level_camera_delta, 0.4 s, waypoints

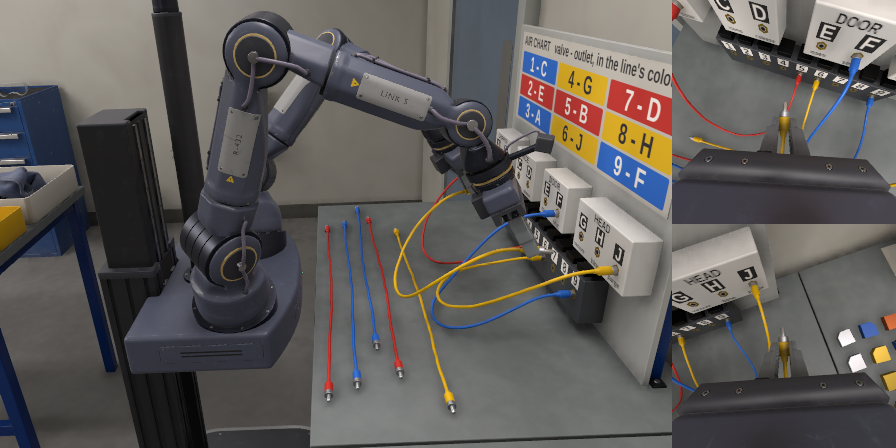R 292 383 766, 49 86 -12, -23 0 -97, 14. L 279 411 1113, 47 86 18, 26 5 -96, 14. Base. Camera 639, -1 40 92, 100 3 0

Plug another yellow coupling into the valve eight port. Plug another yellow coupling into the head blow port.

R535497459500475500486 L537518359502525500486 B500500500
